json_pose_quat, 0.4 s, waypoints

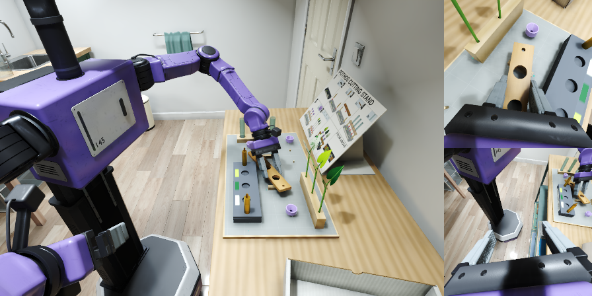R 346 -328 1107, -31 69 -66, 83 54 17, 94. L 571 195 868, 38 -50 -78, -79 -61 0, 43. Base. Camera 642 -479 1449, -29 77 -57, 95 31 -6
{"right": {"position": [0.346, -0.328, 1.107], "rotation": [0.321, -0.403, -0.816, -0.261], "gripper": 0.094}, "left": {"position": [0.571, 0.195, 0.868], "rotation": [0.147, 0.845, -0.418, 0.300], "gripper": 0.043}, "base": [0.000, 0.000, 0.000]}

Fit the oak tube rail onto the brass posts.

{"right": {"position": [0.345, -0.328, 1.107]}, "left": {"position": [0.555, 0.167, 0.944], "rotation": [0.157, 0.826, -0.460, 0.285], "gripper": 0.034}}
